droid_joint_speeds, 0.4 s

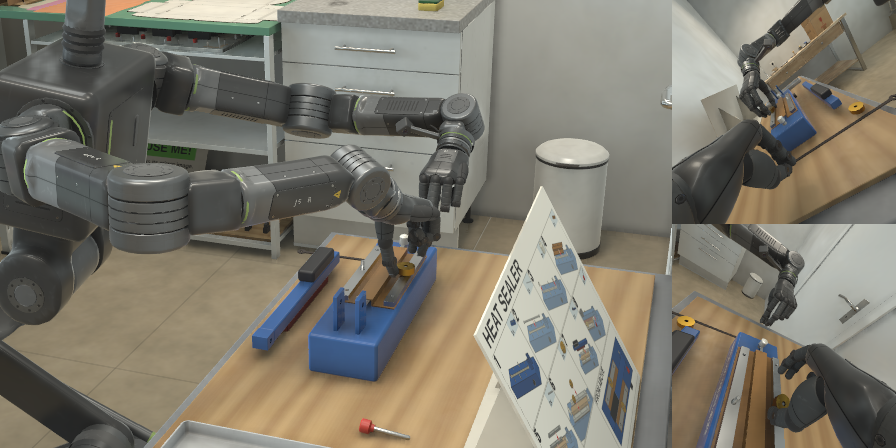R joints 105 43 -99 91 109 -38 -21, 587 -90 103, 9 16 -98, 48 86 19, 48, tips 14 13 124, 24 76 126, 7 76 125, -10 41 66, -21 39 60. L joints 81 26 -57 49 120 -87 -81, 603 118 70, -6 -37 -93, 15 91 -38, 0, tips 13 -42 124, 24 -48 125, 6 -53 125, -10 -42 60, -22 -41 54. Torso joints 173. Base. Camera 736 -1505 753, -16 91 -39, 98 17 -1

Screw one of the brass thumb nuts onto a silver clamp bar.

[-0.06, -0.19, 0.06, -0.34, 0.14, -0.07, -0.20, 0.57, 0.000, 0.008, 0.001, 0.000, 0.000, 0.000, 0.000, 0.000, 0.000, 0.000, 0.000, 0.000, 0.000, 0.000, 0.000, 0.00, -0.01, 0.00, -0.02, 0.00, 0.00, -0.01, 1.00, 0.000, 0.000, 0.000, 0.000, 0.000, 0.000, 0.000, 0.000, 0.000, 0.000, 0.000, 0.000, 0.000, 0.000, 0.000, 0.001, 0.000, 0.000, 0.000]
